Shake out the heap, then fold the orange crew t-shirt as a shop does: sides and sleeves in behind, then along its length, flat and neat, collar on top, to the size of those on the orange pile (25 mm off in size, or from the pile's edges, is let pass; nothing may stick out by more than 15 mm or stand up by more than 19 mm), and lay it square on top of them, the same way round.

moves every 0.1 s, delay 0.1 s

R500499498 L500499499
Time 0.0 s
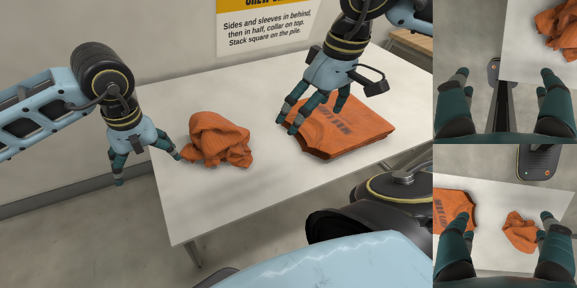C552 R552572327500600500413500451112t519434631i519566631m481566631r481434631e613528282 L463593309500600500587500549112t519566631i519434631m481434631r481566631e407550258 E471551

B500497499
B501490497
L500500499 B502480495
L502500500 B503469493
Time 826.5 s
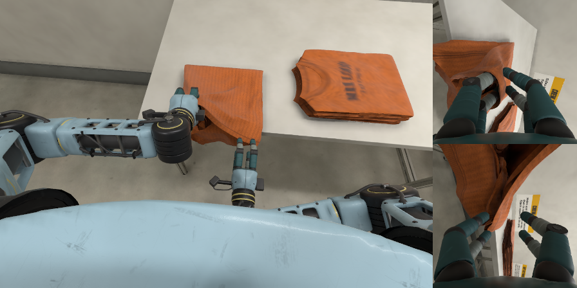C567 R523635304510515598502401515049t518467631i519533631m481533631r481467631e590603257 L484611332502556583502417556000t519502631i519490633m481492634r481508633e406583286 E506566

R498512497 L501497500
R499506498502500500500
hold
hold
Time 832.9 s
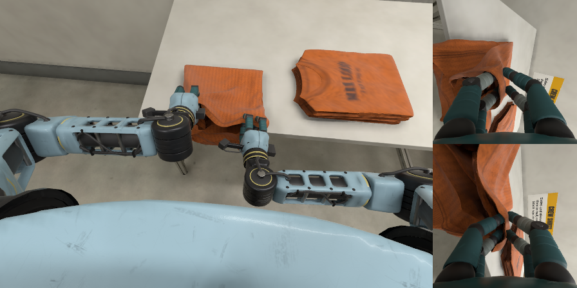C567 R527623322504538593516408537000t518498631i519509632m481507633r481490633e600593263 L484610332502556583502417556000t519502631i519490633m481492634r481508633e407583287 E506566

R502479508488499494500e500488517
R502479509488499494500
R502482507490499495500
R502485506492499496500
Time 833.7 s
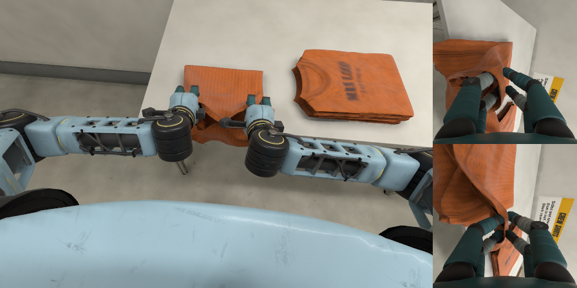C567 R529612326507556583505417556000t518499630i519509632m481506633r481490633e600587270 L484610332502556583502417556000t519502631i519490633m481492634r481508633e407583287 E506566

hold
hold
hold
hold
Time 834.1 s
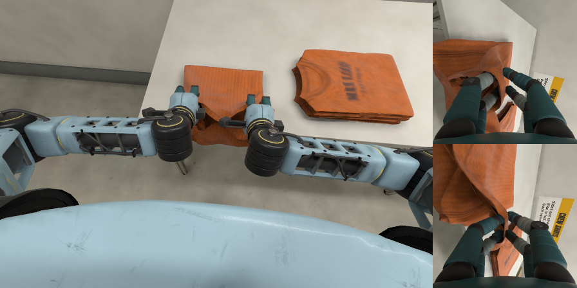C567 R529612326507556583505417556000t518499630i519509632m481506633r481490633e600587271 L484610332502556583502417556000t519502631i519490633m481492634r481508633e407583287 E506566

hold
hold
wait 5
R500496501498500500500 L498497500498500500500
R500492502495500501500 L495494501496501500500
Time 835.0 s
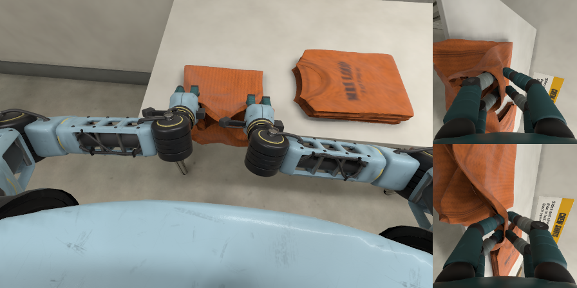C567 R529612326507556583505417556000t518499630i519509632m481506633r481490633e600587271 L484610332502556583502417556000t519502631i519490633m481492634r481508633e407583287 E506566

R500487505492500501500 L492489503493502500500
R500484507489500501500 L489486505490503500500
R500482508488501501500 L489484506488503500500
R500481509487501501500 L489485507487503501500
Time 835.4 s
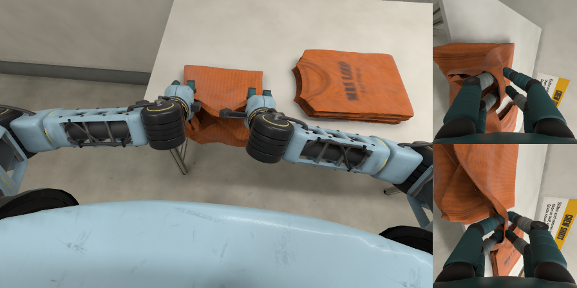C567 R529608328507563577506423563000t518499630i519509632m481506633r481490633e599586273 L481607334504563578503422563000t519502631i519490633m481492634r481508633e404580287 E506566

R500482509487500501500 L491485507487503501500i500536476
R500483509487500501500 L492486508487503501500
R500484509487500501500 L493486508487502501500
R499485509487500501500 L494487509486501501500
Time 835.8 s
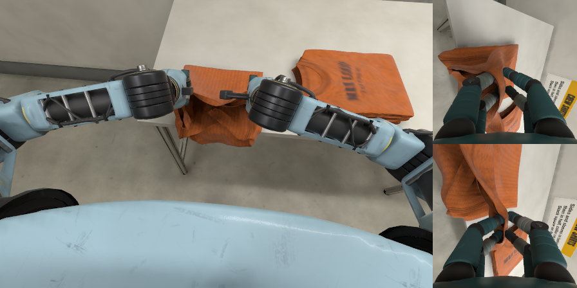C567 R529603331507574567507433574000t518499630i519510632m481506632r481490633e597583277 L478602336506574567506433574000t519502631i519491633m481492634r481507633e401574288 E506566

R499486509486500502500 L494487509486500501500
R499487509486500502500e490489514 L495488510487500501500
R499488510487500502500e490488514 L496488510487500501500t500478486
R499488510487500501500e492484515 L497489510487500501500
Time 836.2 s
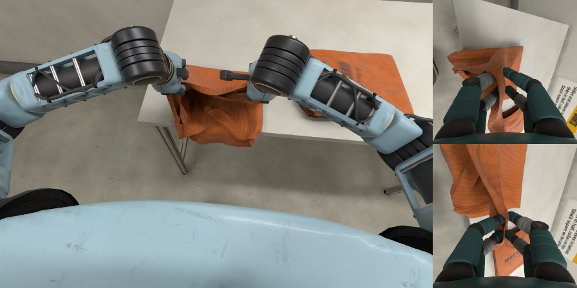C567 R528599334505584554508446584000t518499630i519510632m481506632r481490633e593581281 L476599339505584555507445583000t519502631i519491633m481492634r481507633e401571290 E506566

R499490508489500501500e493484514 L499491509489500501500
R499492506492500501500e497485511 L499493507491500501500
R500495503495500501500 L500496504
hold
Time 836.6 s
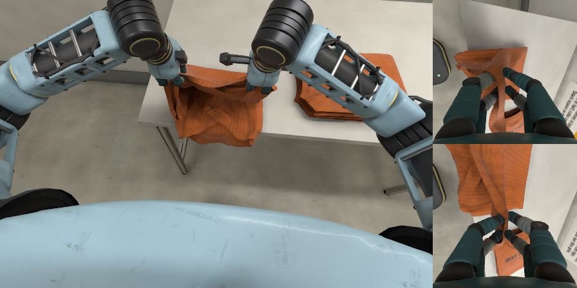C567 R528596337504590543509456590000t518499630i519510632m481506632r481490633e591575286 L476596342504590544508456590000t519502631i519491633m481492634r481507633e404568293 E506566

hold
hold
hold
hold
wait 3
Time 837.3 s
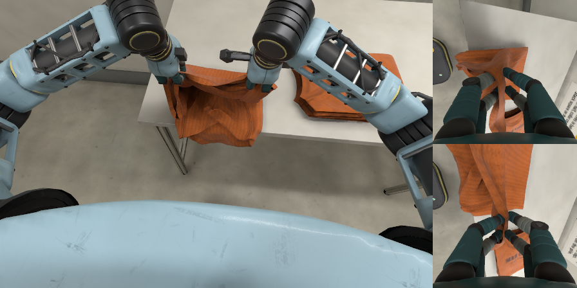C567 R528596337504591542509458590000t518499630i519510632m481506632r481490633e591574286 L476596342504590543508457590000t519502631i519491633m481492634r481507633e405568294 E506566

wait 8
B503500500
B510499500
B518499500
B525498500
B531498500
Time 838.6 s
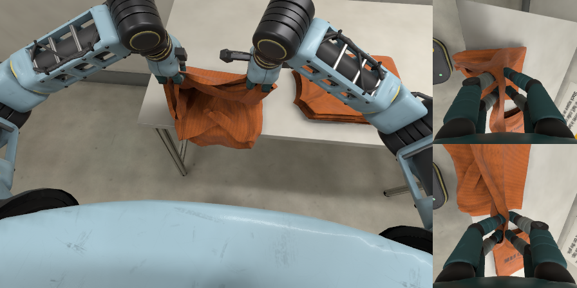C566 R528595338504590542509457590000t518499630i519510632m481506632r481490633e591574288 L476596343504590543508457590000t519502631i519491633m481492634r481507633e405568295 E506566

B537498500
B543498500
B548497500
B552496500
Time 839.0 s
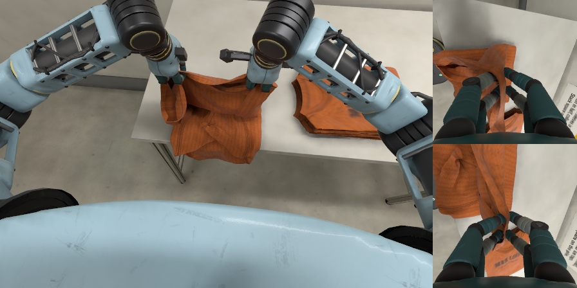C567 R528596338504591542509458590000t518499630i519510632m481506632r481490633e591574287 L476596343504590543508457590000t519502631i519491633m481492634r481507633e405568295 E506566

B555496500
B557497500
B559497500
B559496500
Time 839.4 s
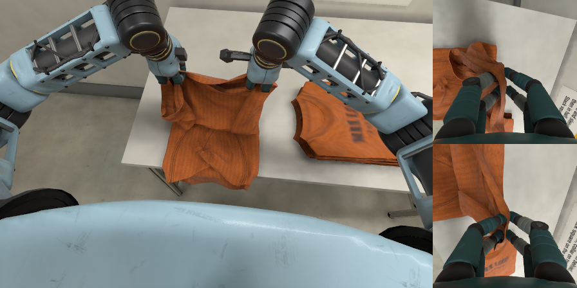C567 R528596338504591542509458590000t518499630i519510632m481506632r481490633e591574286 L476596343504590543508457590000t519502631i519491633m481492634r481507633e404568294 E506566

B559496500
B557496500
B555496500
B552497500
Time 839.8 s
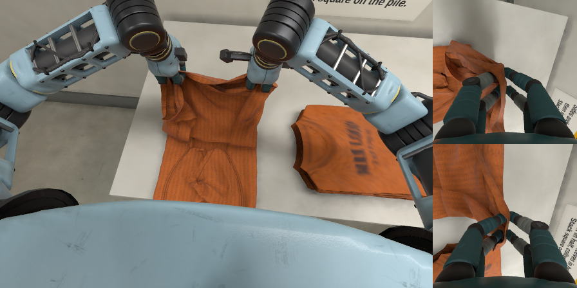C567 R528596337504591542509458590000t518499630i519510632m481506632r481490633e591574286 L476596342504590543508457590000t519502631i519491633m481492634r481507633e404568294 E506566

B548497500
B543497500
B537498500
B531499500
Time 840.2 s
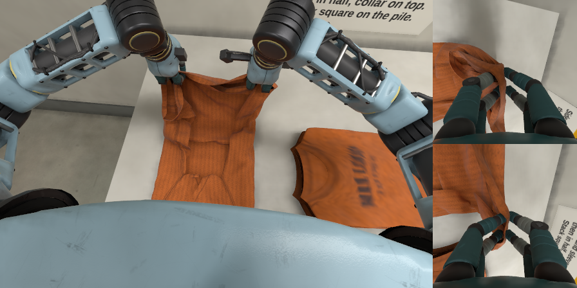C567 R528596337504591542509458590000t518499630i519510632m481506632r481490633e591574286 L476596342504590543508457590000t519502631i519491633m481492634r481507633e405568293 E506566

B525499500
B518498500
B510499500
hold
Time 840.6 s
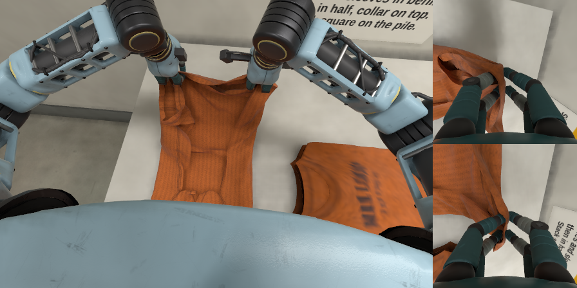C567 R528596337504591542509458590000t518499630i519510632m481506632r481490633e591574285 L476596342504590543508457590000t519502631i519491633m481492634r481507633e405568293 E506566

hold
hold
hold
hold
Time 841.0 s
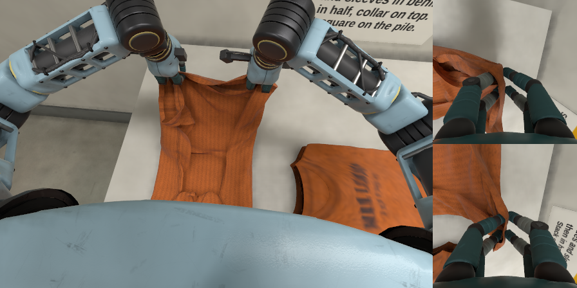C567 R528595337504590542509457590000t518499630i519510632m481506632r481490633e591574287 L476596342504590543508457590000t519502631i519491633m481492634r481507633e405568294 E506566

hold
hold
hold
hold
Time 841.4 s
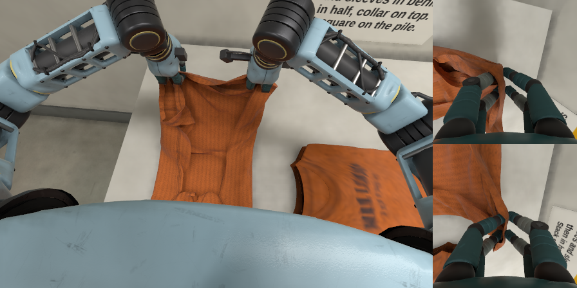C567 R528596337504591542509458590000t518499630i519510632m481506632r481490633e591574286 L476596342504590543508457590000t519502631i519491633m481492634r481507633e405568294 E506566

hold
hold
hold
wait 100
R500503503499500500500 L500503503499500500500
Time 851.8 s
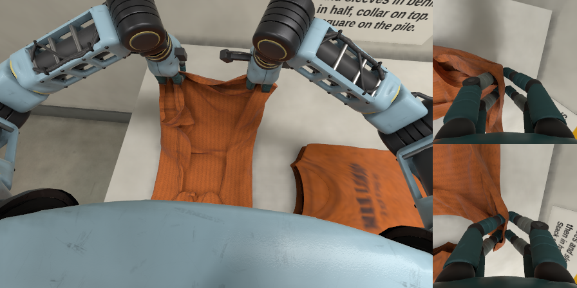C567 R528596337504591542509458590000t518499630i519510632m481506632r481490633e591574286 L476596342504590543508457590000t519502631i519491633m481492634r481507633e405568294 E506566

R501508508497500500500 L500508508497500500500
R501515515495500500500 L500514515495500501500
R501520520494500501500 L500519519494500501500
R501523522493500501500 L499522522493500501500
